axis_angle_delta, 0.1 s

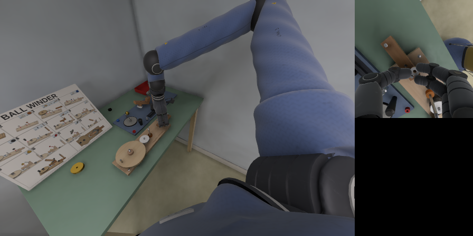R 616 -182 46, -1 1 -100, -99 12 1, 6, tips 0 -16 159, 15 14 160, -15 12 159. Base. Camera 129 -43 577, 63 -32 -70, -45 -89 0

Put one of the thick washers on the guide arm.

position: -0.1 0.9 1.6; rotation: -0.45 0.84 0.30 0.1; gripper: 0.3; thumb: 0.0 0.1 -0.1; index: 0.0 -0.2 -0.1; middle: 0.0 -0.1 0.0
base: 0.0 0.0 0.0
